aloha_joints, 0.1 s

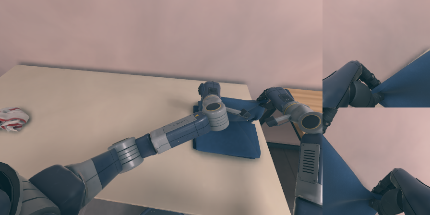R joints 63 33 -45 92 51 -50 -34, 600 -358 986, 53 0 -85, 82 25 51, 3, tips 16 34 125, 21 53 126, 2 51 126, -12 47 122, -27 49 109. L joints -21 47 -44 70 -29 -70 63, 602 -138 987, 53 0 -85, -85 6 -53, 4, tips 16 -32 125, 22 -51 126, 4 -52 127, -13 -48 122, -27 -49 110. Torso joints 607. Base. Head 8 50. Camera 110 8 1464, 64 9 -77, 14 -99 0
[-0.375, 0.814, -0.767, 1.224, -0.511, -1.228, 1.095, 0.04, 0.016, -0.032, 0.125, 0.022, -0.051, 0.126, 0.004, -0.052, 0.127, -0.013, -0.048, 0.122, -0.027, -0.049, 0.110, 1.100, 0.575, -0.784, 1.602, 0.894, -0.879, -0.596, 0.03, 0.016, 0.034, 0.125, 0.021, 0.053, 0.126, 0.002, 0.051, 0.126, -0.012, 0.047, 0.122, -0.027, 0.049, 0.109, 0.607, 0.000, 0.000, 0.000, 0.138, 0.871]

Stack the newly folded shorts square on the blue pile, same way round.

[-0.371, 0.742, -0.796, 1.274, -0.578, -1.238, 1.143, 0.00, 0.021, -0.075, 0.102, 0.017, -0.025, 0.113, 0.005, -0.037, 0.119, -0.013, -0.047, 0.122, -0.028, -0.049, 0.109, 1.183, 0.489, -0.823, 1.644, 0.921, -0.866, -0.678, 0.00, 0.021, 0.077, 0.101, 0.018, 0.025, 0.112, 0.005, 0.038, 0.119, -0.012, 0.048, 0.122, -0.027, 0.050, 0.109, 0.606, 0.000, 0.000, 0.000, 0.137, 0.871]
